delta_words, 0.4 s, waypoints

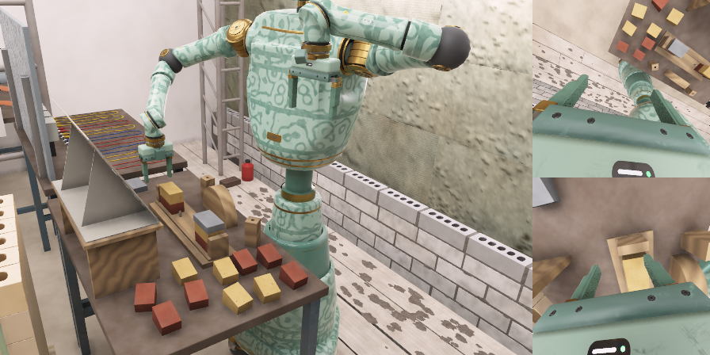R -371 670 1485, 0 100 0, 82 0 57, 76. L 118 296 1080, -1 100 0, -75 0 67, 110. Base. Camera 800, 1 41 91, 100 -2 0

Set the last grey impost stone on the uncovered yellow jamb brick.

R left 90 down 44 away 115 ccw 1 L right 0 B500500500
